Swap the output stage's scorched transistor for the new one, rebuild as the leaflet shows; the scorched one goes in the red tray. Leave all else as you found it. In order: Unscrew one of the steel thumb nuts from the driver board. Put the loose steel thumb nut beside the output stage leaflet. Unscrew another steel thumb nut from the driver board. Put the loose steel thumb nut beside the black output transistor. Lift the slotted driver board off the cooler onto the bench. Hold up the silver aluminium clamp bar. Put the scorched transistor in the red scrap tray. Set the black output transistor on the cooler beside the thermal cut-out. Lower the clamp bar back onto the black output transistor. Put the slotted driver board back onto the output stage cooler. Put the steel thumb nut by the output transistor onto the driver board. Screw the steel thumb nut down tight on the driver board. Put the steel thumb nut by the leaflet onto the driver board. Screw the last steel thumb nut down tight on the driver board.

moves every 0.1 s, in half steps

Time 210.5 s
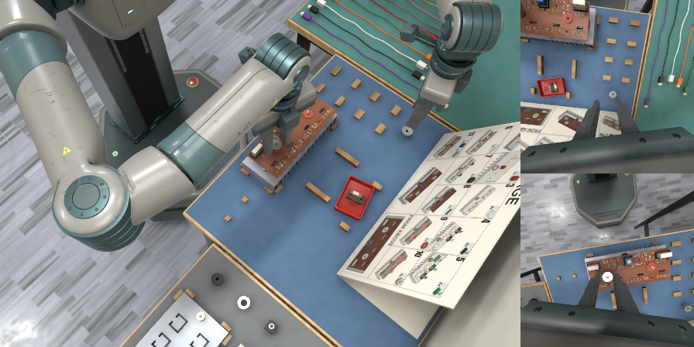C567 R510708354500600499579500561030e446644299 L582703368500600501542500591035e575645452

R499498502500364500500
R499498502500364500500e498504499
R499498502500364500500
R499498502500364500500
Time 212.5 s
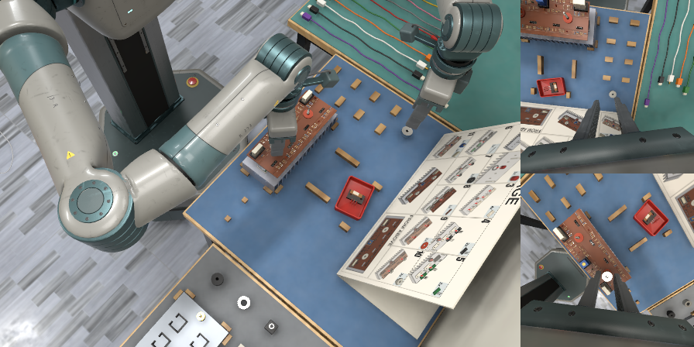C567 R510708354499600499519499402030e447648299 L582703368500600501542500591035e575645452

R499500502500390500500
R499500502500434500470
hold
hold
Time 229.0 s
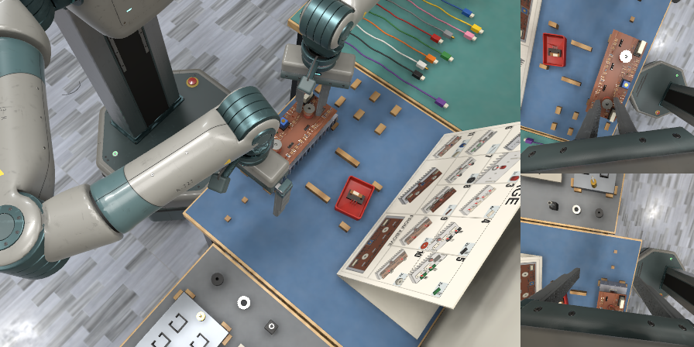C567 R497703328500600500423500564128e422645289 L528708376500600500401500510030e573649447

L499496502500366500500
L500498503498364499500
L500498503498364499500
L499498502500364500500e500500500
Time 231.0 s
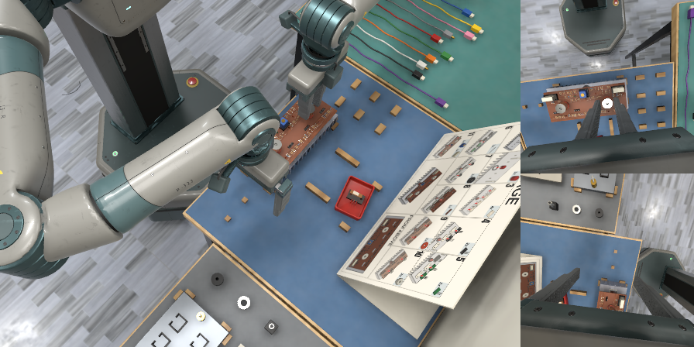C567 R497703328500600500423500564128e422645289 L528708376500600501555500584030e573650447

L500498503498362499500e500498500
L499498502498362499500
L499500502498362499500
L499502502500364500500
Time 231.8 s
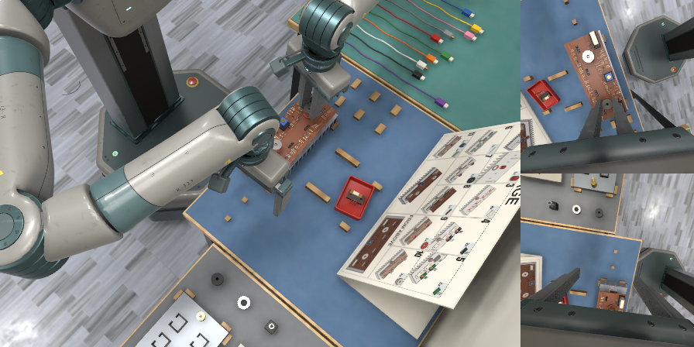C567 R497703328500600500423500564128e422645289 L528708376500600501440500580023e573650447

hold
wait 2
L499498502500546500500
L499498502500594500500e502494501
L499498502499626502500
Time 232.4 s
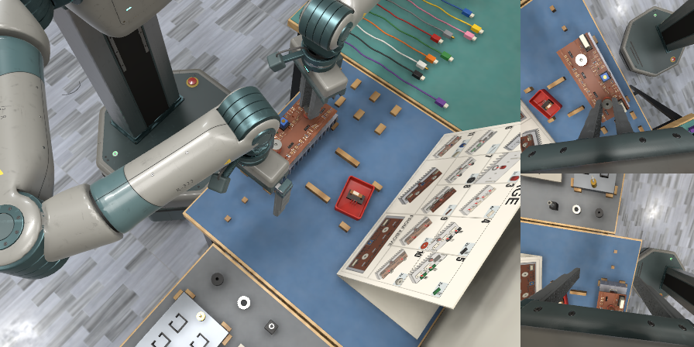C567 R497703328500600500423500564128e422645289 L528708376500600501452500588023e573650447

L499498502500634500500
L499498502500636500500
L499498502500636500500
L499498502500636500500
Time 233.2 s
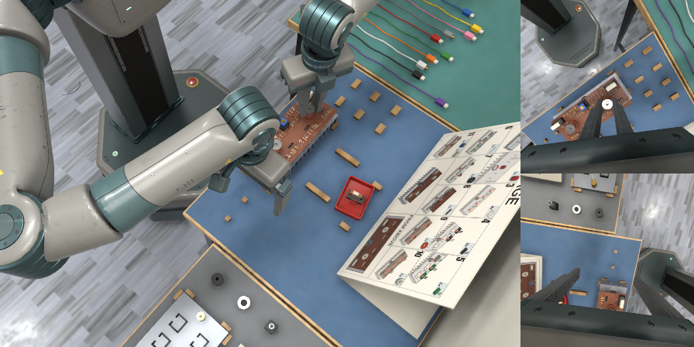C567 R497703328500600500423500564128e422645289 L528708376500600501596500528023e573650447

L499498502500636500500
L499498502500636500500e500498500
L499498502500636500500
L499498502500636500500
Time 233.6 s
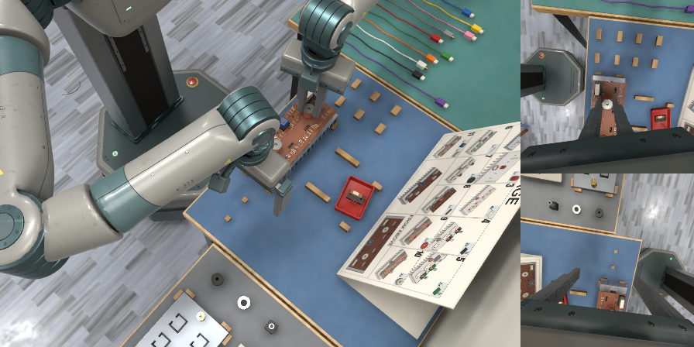C567 R497703328500600500423500564128e422645289 L528708376501600500585500447023e573649447

L499498502502636501500
L499498502502638501500
L499498502502638501500
L499498502500636500500e500498500
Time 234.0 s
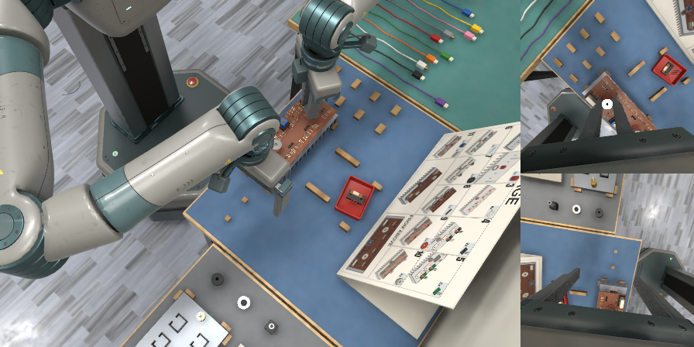C567 R497703328500600500423500564128e422645289 L528708376500600500526500403023e573650447

L499498502500636500500
L499498502500636500500
L499498502500638500500
L499498502500638500500
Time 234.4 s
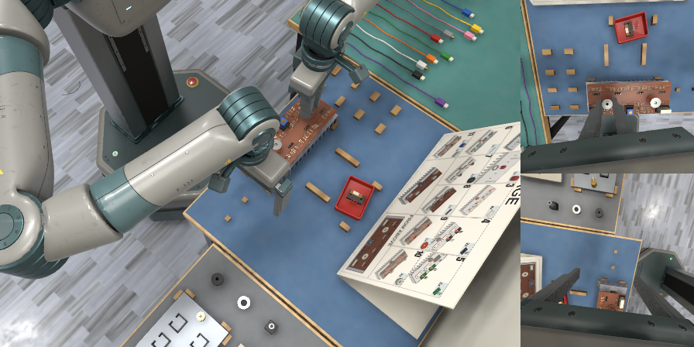C567 R497703328500600500423500564128e422645289 L528708376500600500436500423023e573649447

L499498502500636500500
L499498502500636500500
L499498502500636500500e500496497
L499498502500634500500
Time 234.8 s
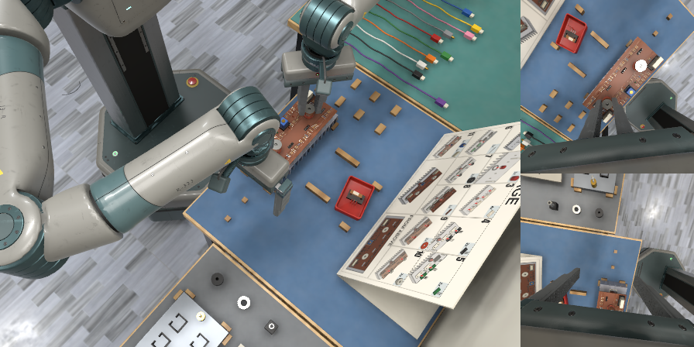C567 R497703328500600500423500564128e422645289 L528708376500600500401500486023e573649447

L499498502500602500500
L499498502500558500514
L499498502500522500507
hold
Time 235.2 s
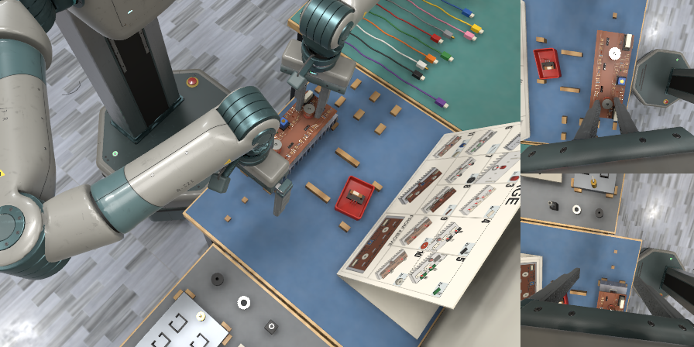C567 R497702328500600500423500564128e422646289 L528708376500600500409500542030e573649447

hold
L500498503500496500500
L500496503500462500500
L500494503500416500500
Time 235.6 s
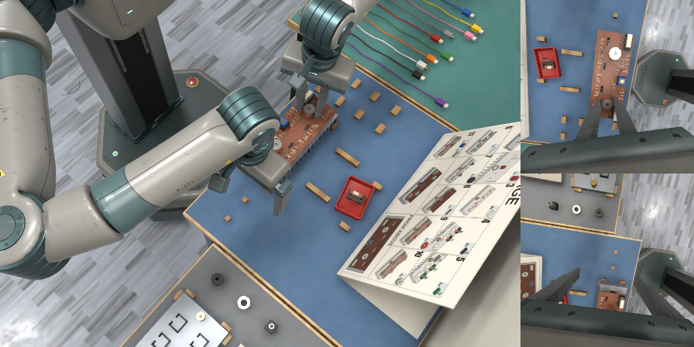C567 R497703328500600500423500564128e422646289 L528708376500600500407500536030e573649447

L499494502500380500500
L499496502500366500500
L499498502501364498500e498496496
L499498502501364498500
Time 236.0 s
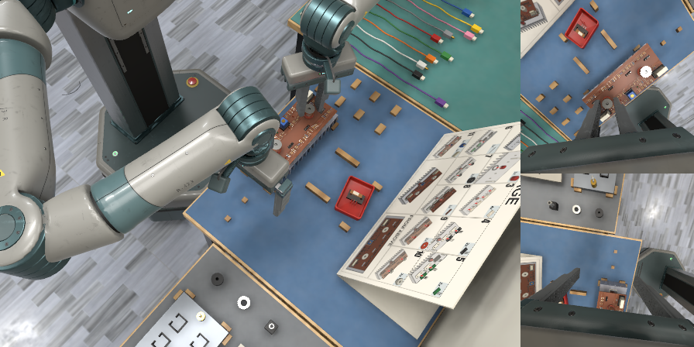C567 R497703328500600500423500564128e422646289 L528708376500600500404500471030e573649447

L499498502498364499500
L497500503498364499500
L500498503498364499500
L500498503500364500500e500496500
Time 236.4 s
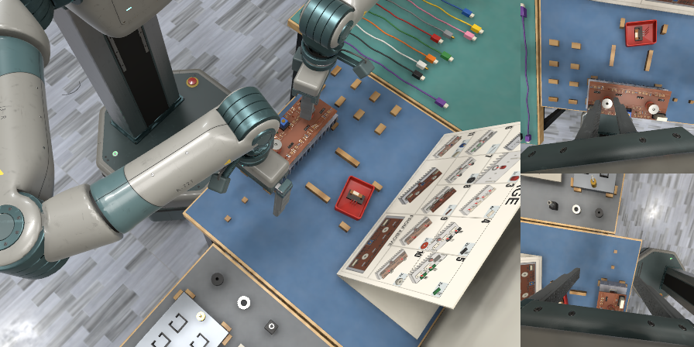C567 R497703328500600500423500564128e422645289 L528708376500600500468500405030e573649447

L499498502500364500500
L499498502500362500500
L499498502500362500500
L499498502500364500500
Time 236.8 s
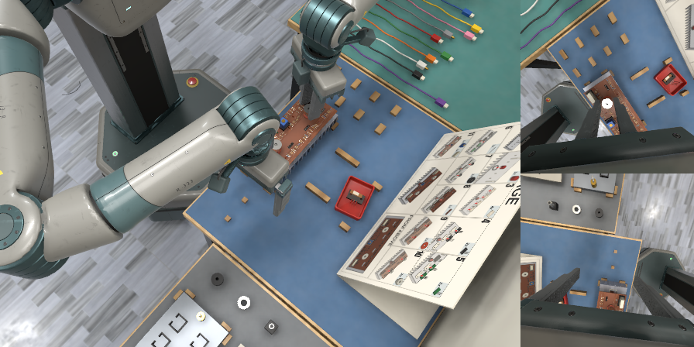C567 R497703328500600500423500564128e422645289 L528708376500600500551500414030e573649447

L500498503500364500500
L499498502500364500500e498498496
L499498502500364500500
L499498502500364500500
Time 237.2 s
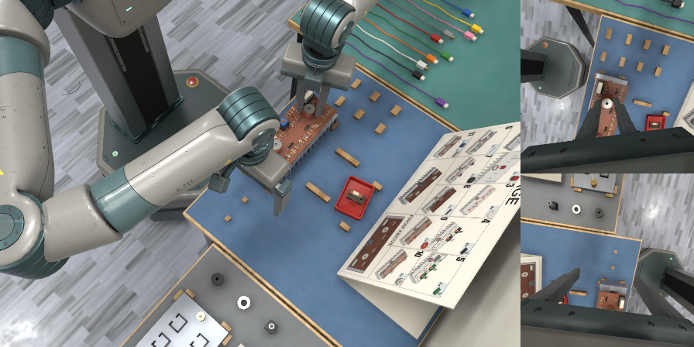C567 R497703328500600500423500564128e422645289 L528708376500600500596500470030e573649447

L499498504500364500500
L499498504500362500500
L500498503500362500500
L499498502500364500500e500498500
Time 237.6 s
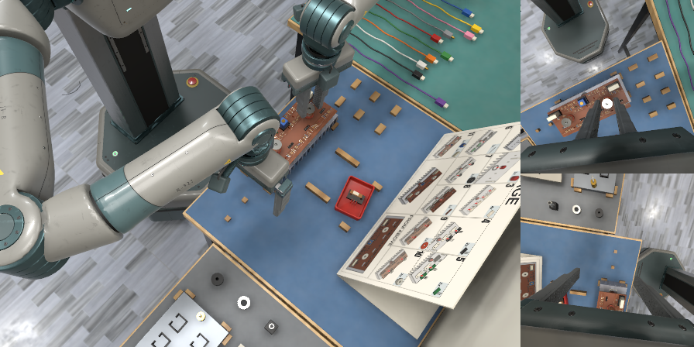C567 R497703328500600500423500564128e422645289 L528708376500600500585500552030e573649447

L499498502500364500500
L499498502500364500500
L499500502500364500500
L499500502498362499500
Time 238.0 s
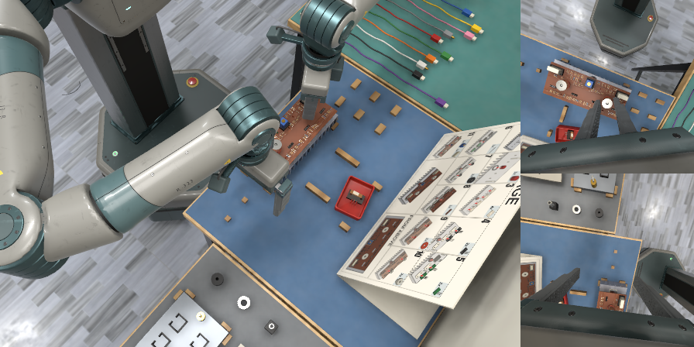C567 R497703328500600500423500564128e422645289 L528708376500600500507500600030e573649447

L499502502498362499500e500502500
L499502502500390500500
L499500502500436500470
L499500502500474500500
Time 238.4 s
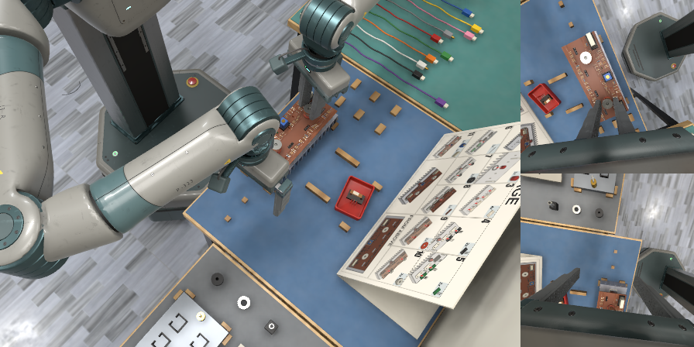C567 R497703328500600500423500564128e422645289 L528708376500600500442500581022e573649447

hold
hold
hold
hold
L499500502500548500500
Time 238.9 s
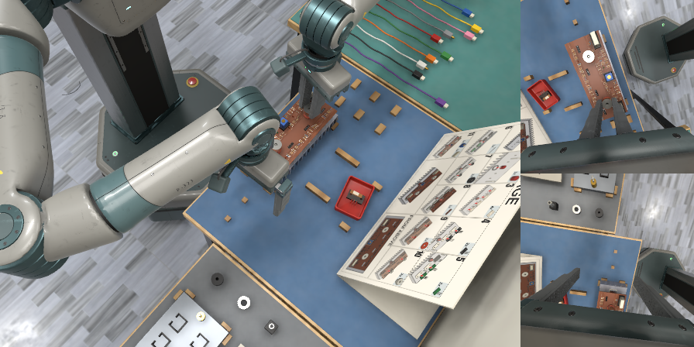C567 R497703328500600500423500564128e422645289 L528708376500600500439500580022e573649447

L499500502500594500500
L499500502500626500500
L499500502500634500500
L499500502500636500500
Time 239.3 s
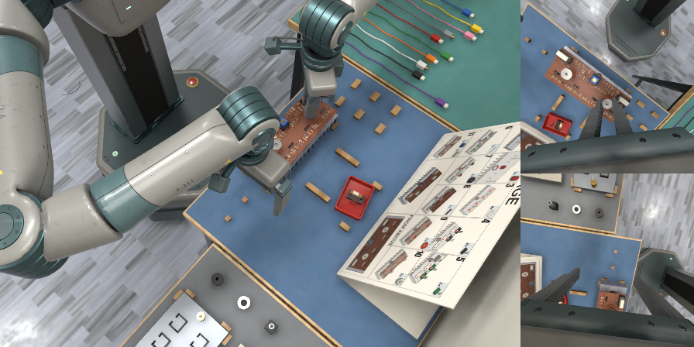C567 R497703328500600500423500564128e422645289 L528708376500600500501500600022e573649447

L499500502500636500500
L499500502500636500500e500496500
L499500502502638501500
L499500502502638501500
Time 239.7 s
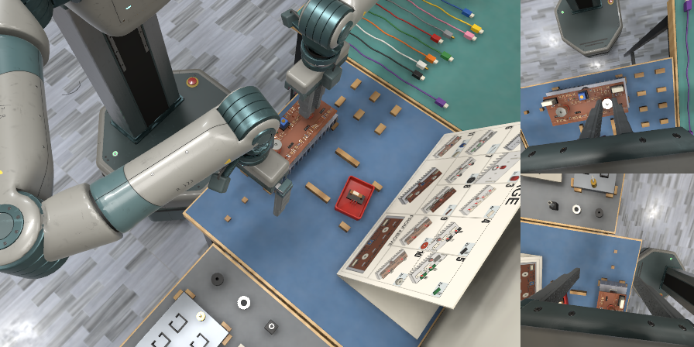C567 R497703328500600500423500564128e422644289 L528708376500600500576500565022e573649447

L499500502500636500500
L499500502500636500500
L499500502500636500500
L499500502500638500500
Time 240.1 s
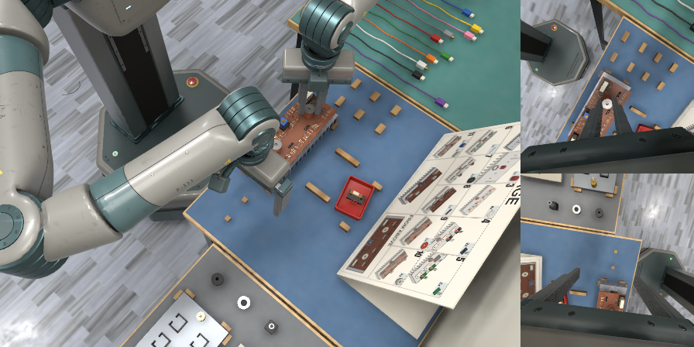C567 R497703328500600500423500564128e422644289 L528708376500600500599500486022e573649447

L499500502500638500500
L499500502500636500500
L499500502502636501500
L499500502502636501500e500496500
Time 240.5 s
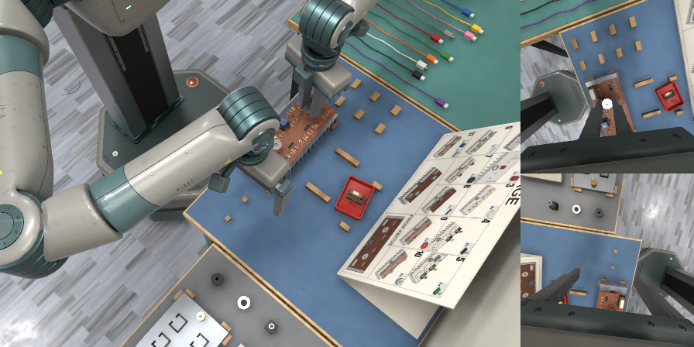C567 R497703328500600500423500564128e422644289 L528708376500600500555500417022e573649447

Re503506500 L499500502502638501500
L499500502500638500500
L499500502500636500500
L499500502500636500500e500498500
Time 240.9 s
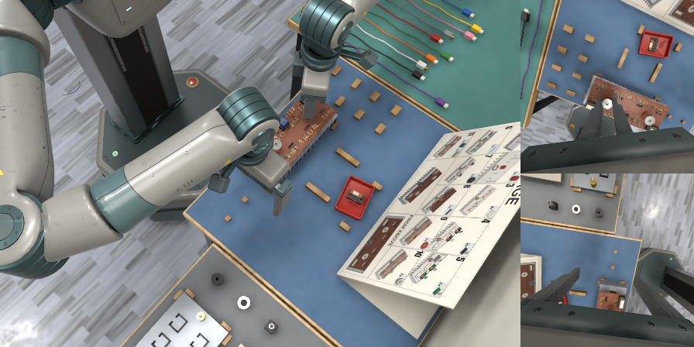C567 R497703328500600500423500564128e422645289 L528708376500600500473500404022e573649447

L499500502500636500500
L499500502500636500500
L499500502500636500500
L499500502500638500500
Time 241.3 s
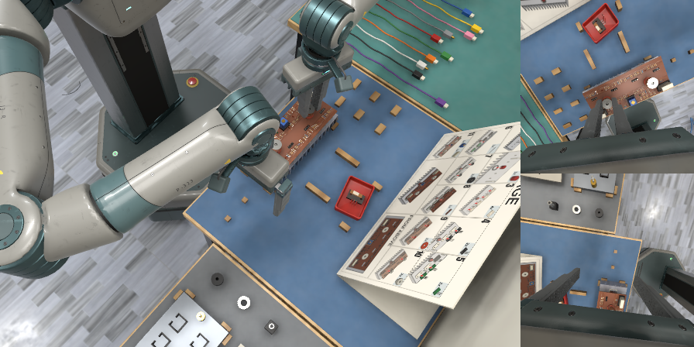C567 R497703328500600500423500564128e422645289 L528708376500600500410500456022e573649447

L499500502500638500500
L499500502500634500500
L499500502500600500500
L499500502500556500515
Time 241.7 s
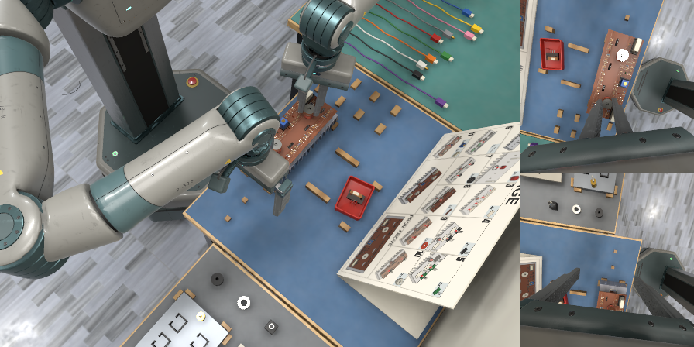C567 R497703328500600500423500564128e422645289 L528708376500600500406500533022e573649447

L499498502500522500508
hold
hold
L500498503500496500500
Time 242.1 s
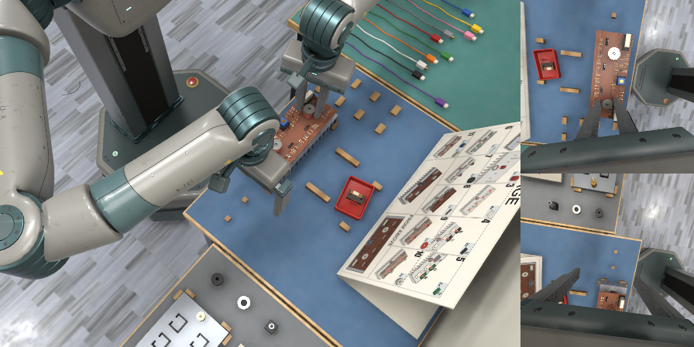C567 R497703328500600500423500564128e422645289 L528708376500600500409500542030e573649447

L500496503500462500500e498492496
L500494503500416500500
L499494502500382500500
L499494502500368500500
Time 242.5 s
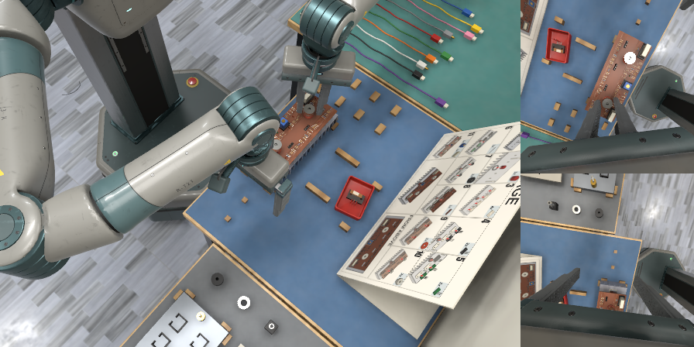C567 R497703328500600500423500564128e422645289 L528708376500600500400500502030e573648447

L499498502500364500500
L499498502500362500500
L499498502500362500500
L499498502501364498500e498496496
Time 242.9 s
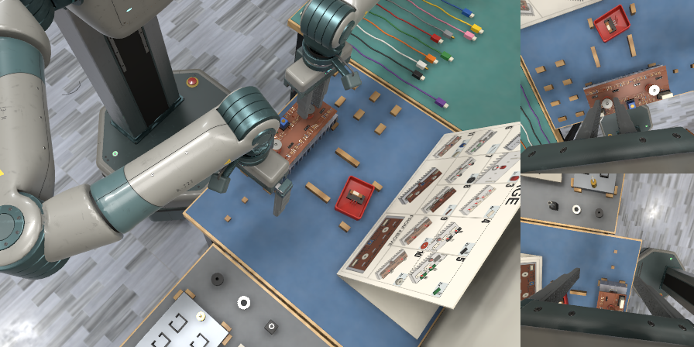C567 R497703328500600500423500564128e422645289 L528708376500600500425500434030e573649447

L497498503501364498500
L499498502500364497500
L497500503498364499500
L500498503498364499500
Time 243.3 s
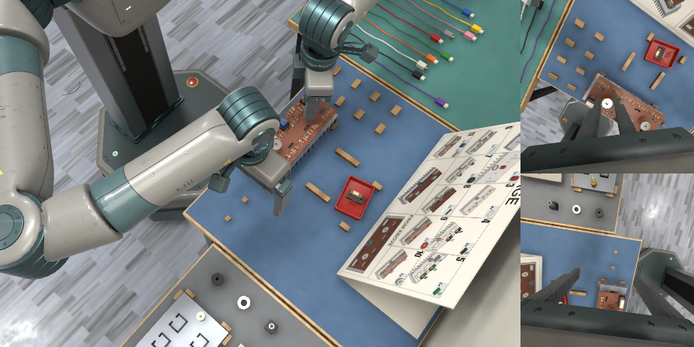C567 R497703328500600500423500564128e422645289 L528708376500600500510500401030e573648447

L500498503500364500500e500498500
L500498503500362500500
L499498502500362500500
L499498502500364500500
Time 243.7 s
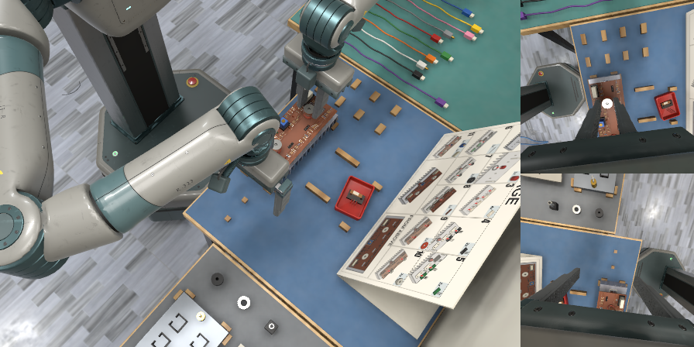C567 R497703328500600500423500564128e422645289 L528708376500600500575500434030e573648447

L499498502500364500500
L499498502500364500500e500498500
L499498502498364499500
L499498502498364499500
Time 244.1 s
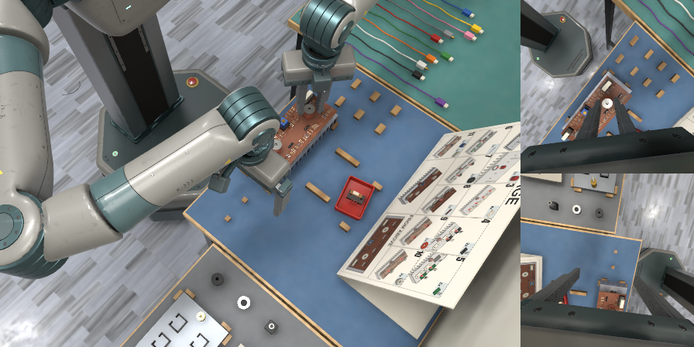C567 R497703328500600500423500564128e422644289 L528707376500600500597500523030e573648447

L499500502500364500500
L500498503500362500500e500500500
L500498503500362500500
L499498502500364500500
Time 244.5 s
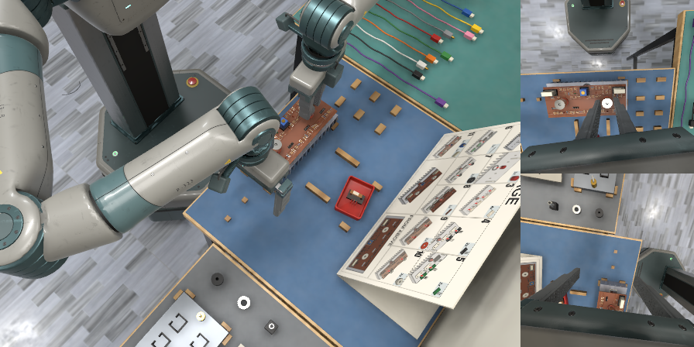C567 R497703328500600500423500564128e422644289 L528708376500600501547499588030e573648447

L499500502500364500500e500502500
Re503510500 L499500502498364499500
L499502502498364499500e502498501
L497502503498390499500
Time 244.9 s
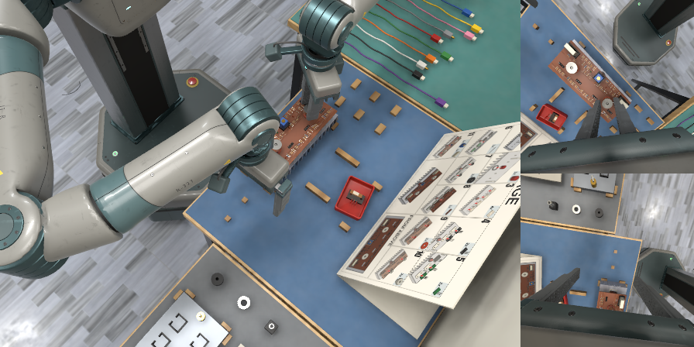C567 R497703328500600500423499564128e422645289 L528708376500600501465500594030e573648447

L500498503500434500470
hold
hold
L499500502500498500500
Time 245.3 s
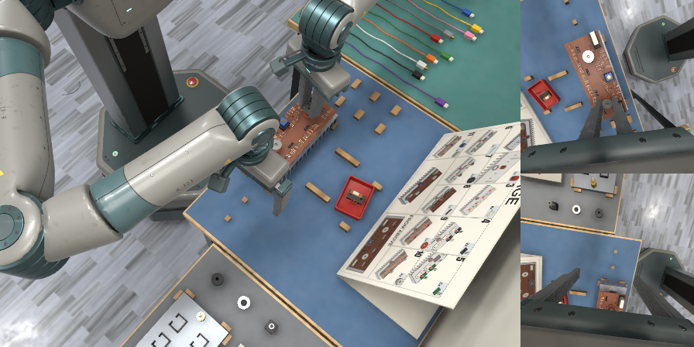C567 R497703328500600500423500564128e422645289 L528708376501600501440500580023e573647447

hold
hold
L499500502500508500500
L499500502500548500500
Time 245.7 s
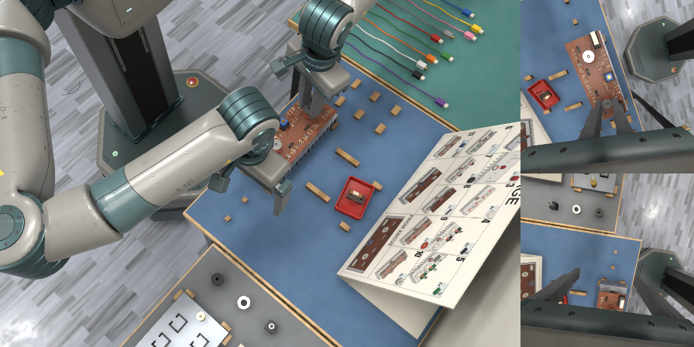C567 R497703328500600500423500564128e422645289 L528708376501600501440500580023e573647447

L499500502500592500500
L499500502500624500500
L499500502502634501500
L500500503502636501500
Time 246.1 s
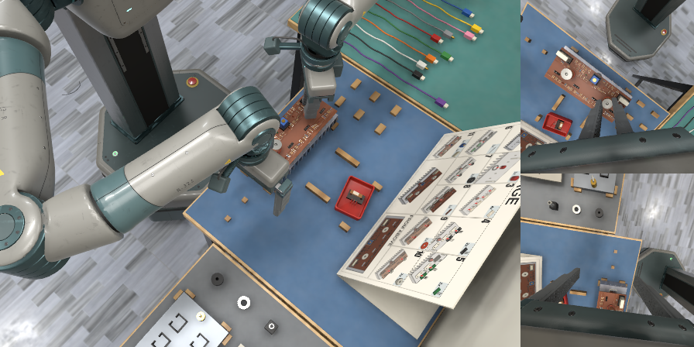C567 R497703328500600500423500564128e422645289 L528708376501600500501500600023e573648447

L499500502502636501500e500502500
L499500502502638501500
L499500502500638500500
L499500502500638500500
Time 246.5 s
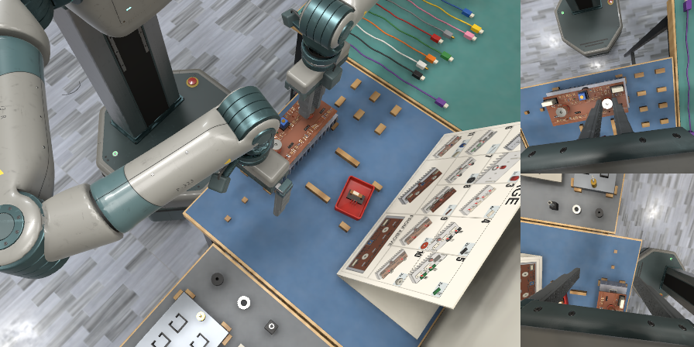C567 R497703328500600500423500564128e422645289 L528708376500600500569500573023e573648447

L499500502500636500500
L499500502500636500500e498496496
L499500502500636500500
L499500502500638500500
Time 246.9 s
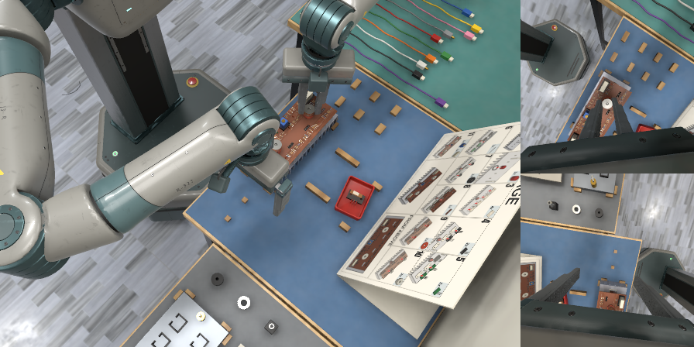C567 R497703328500600500423500564128e422645289 L528708376500600500599500486023e573648447

L499500502500638500500
L499500502500636500500
L499500502500636500500
L499500502500636500500e500498500
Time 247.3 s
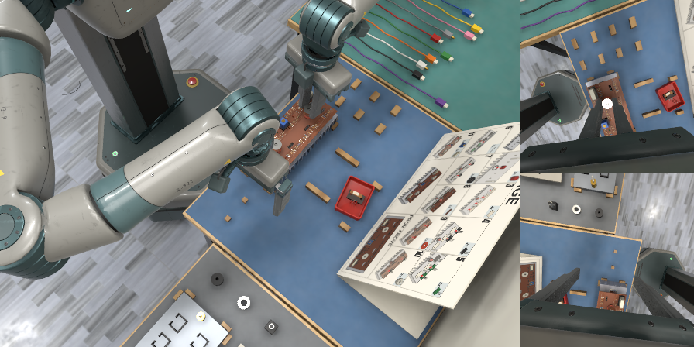C567 R497703328500600500423500564128e422645289 L528708376500600500555500417023e573648447

L499500502500638500500
L499500502500638500500
L499500502500638500500
L499500502500636500500
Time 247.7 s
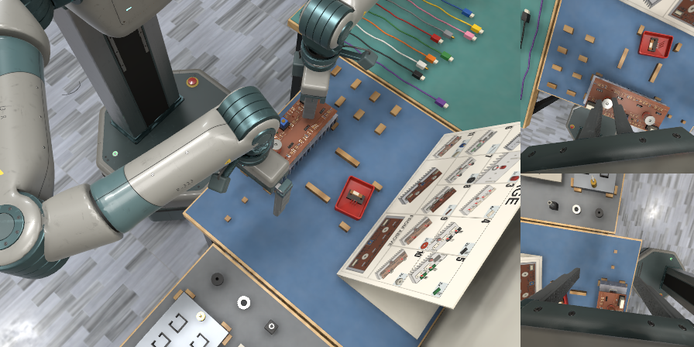C567 R497703328500600500423500564128e422645289 L528708376500600500473500404023e573648447

L499500502502636501500
L499500502502636501500
L499500502500636500500e500500500
L499500502500638500500
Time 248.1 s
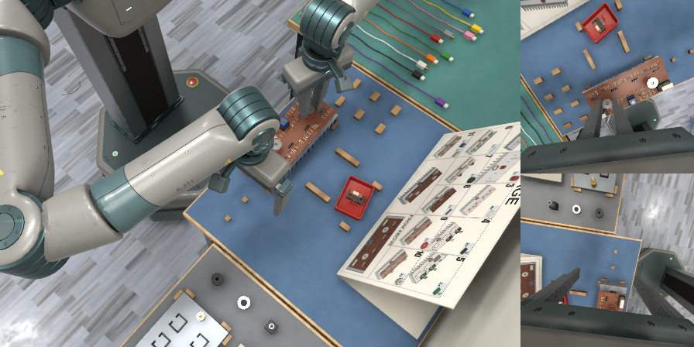C567 R497703328500600500423500564128e422645289 L528708376500600500410500456023e573648447

L499500502500638500500
L499500502500634500500
L499500502500600500500
L499500502500558500515
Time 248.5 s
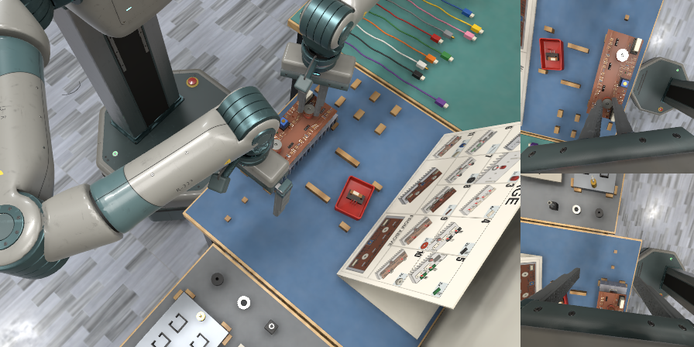C567 R497703328500600500423500564128e422645289 L528708376500600500406500533023e573648447

L499500502500522500507
L499498502500502500500
L500494503500462500500
L500492503500416500500e500494500
